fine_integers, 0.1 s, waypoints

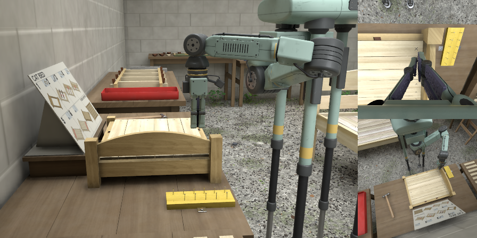R 506 206 187, 0 4 -100, 0 100 4, 2. Base. Camera 645 1261 489, -7 -96 -26, -100 8 -1
50616,20568,18689,-37,-31369,-601,158,0,0,0

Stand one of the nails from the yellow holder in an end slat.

50653,20477,17054,-26,-31409,-555,21,6,-1,3
